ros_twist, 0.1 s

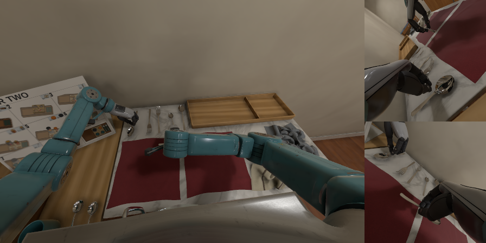R 390 -4 909, 1 1 -100, 100 -9 0, 2, tips 16 40 123, 21 56 125, 5 57 125. L 546 207 882, 12 -1 -99, 5 100 0, 0, tips 15 -44 124, 22 -54 125, 4 -51 125. Base. Camera 127 -9 1402, 60 -8 -79, -13 -99 0

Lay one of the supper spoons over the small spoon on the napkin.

right_twist: {linear: {x: -0.051, y: 0.131, z: -0.011}, angular: {x: -0.01, y: 0.00, z: 0.07}}
right_gripper: {position: 0.000}
right_thumb: {thumb_x: 0.000, thumb_y: 0.000, thumb_z: 0.000}
right_index: {index_x: 0.000, index_y: 0.000, index_z: 0.000}
right_middle: {middle_x: 0.000, middle_y: 0.000, middle_z: 0.000}
left_twist: {linear: {x: 0.000, y: 0.000, z: 0.000}, angular: {x: 0.00, y: 0.00, z: 0.00}}
left_gripper: {position: 0.000}
left_thumb: {thumb_x: 0.000, thumb_y: 0.000, thumb_z: 0.000}
left_index: {index_x: 0.000, index_y: 0.000, index_z: 0.000}
left_middle: {middle_x: 0.000, middle_y: 0.000, middle_z: 0.000}
cmd_vel: {linear: {x: 0.000, y: 0.000}, angular: {z: 0.00}}
